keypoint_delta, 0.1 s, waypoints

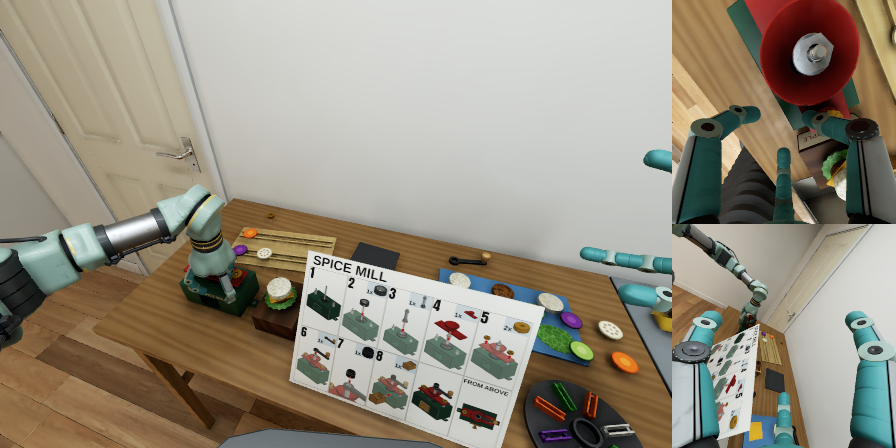R 314 206 230, -86 7 50, 50 -10 86, 142, tips 0 -82 147, 71 41 147, -71 41 147. L -278 552 436, -10 100 3, 28 0 96, 57, tips 0 31 145, 34 -19 147, -33 -20 146. Base. Camera 668, 0 63 77, 100 0 0

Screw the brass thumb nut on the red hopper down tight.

R499500503 L504501517501500515495500487t500522503i500500500m500500500 B500500500
